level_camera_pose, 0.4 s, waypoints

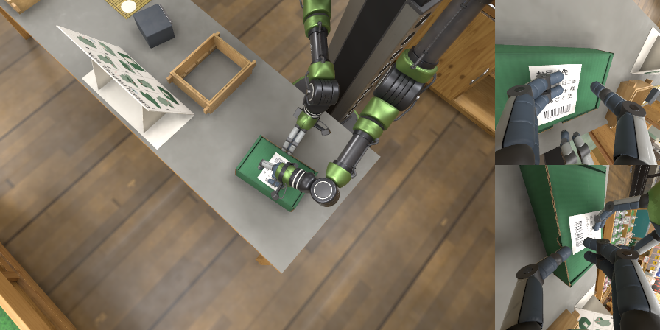R 191 1051 373, -42 67 -62, -37 -75 -55, 18, tips 0 -18 145, 12 17 146, -12 17 146. L 116 1060 287, -42 87 28, -71 -50 49, 40, tips 0 28 146, 12 -29 147, -12 -29 147. Base. Camera 1167, 5 96 28, 100 -5 0
R548763343458567438463425445018t500500500i500500500m500500500 L529765322458587528429450549040t500500500i500500500m500500500 B500500500

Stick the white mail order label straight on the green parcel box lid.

R541757366459567438463426445018m500499500 L537764328478596516420473554063i500480501m500478501 B500500501
